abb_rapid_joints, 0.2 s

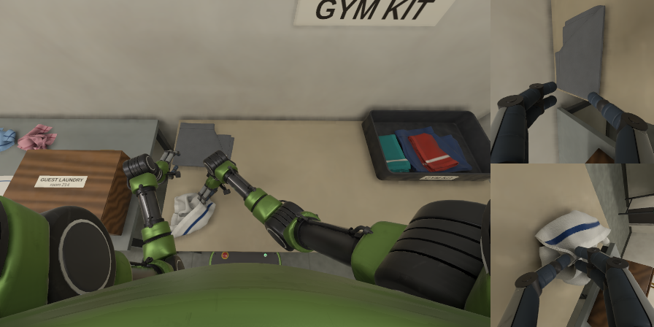R joints -43 18 62 4 -80 -95, 357 178 70, -51 47 -72, -53 49 69, 6, tips 0 -12 146, 12 12 147, -12 11 147. L joints 22 -10 108 8 -91 -34, 498 303 163, 74 -20 -64, -63 11 -77, 46, tips 0 32 145, 12 -31 147, -12 -31 147. Torso joints 784. Base. Head 0 64. Camera 95 2 968, 44 0 -90, 0 -100 0
T_ROB_R: MoveAbsJ [-43.0,17.6,61.9,4.0,-79.7,-94.8], vmax, fine, tool0;
T_ROB_R: g_MoveTo 5.8;
T_ROB_R: Set_thumb [0.0,-11.6,145.9];
T_ROB_R: Set_index [11.5,12.1,146.9];
T_ROB_R: Set_middle [-11.5,10.6,147.3];
T_ROB_L: MoveAbsJ [21.8,-9.8,107.8,7.9,-90.9,-34.3], vmax, fine, tool0;
T_ROB_L: g_MoveTo 46.1;
T_ROB_L: Set_thumb [0.0,32.2,145.5];
T_ROB_L: Set_index [11.5,-31.3,146.8];
T_ROB_L: Set_middle [-11.5,-30.8,146.6];
Set_torso [783.8];
Set_base [0.0,0.0,0.0];
Set_head [-0.1,64.0];

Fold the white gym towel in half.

T_ROB_R: g_MoveTo 0.0;
T_ROB_R: Set_thumb [0.0,-5.6,145.9];
T_ROB_R: Set_index [11.5,6.1,146.9];
T_ROB_R: Set_middle [-11.5,3.6,147.2];
T_ROB_L: g_MoveTo 46.2;
T_ROB_L: Set_thumb [0.0,32.3,145.4];
T_ROB_L: Set_index [11.5,-31.6,146.7];
T_ROB_L: Set_middle [-11.5,-30.8,146.5];
Set_base [0.1,-0.1,0.0];
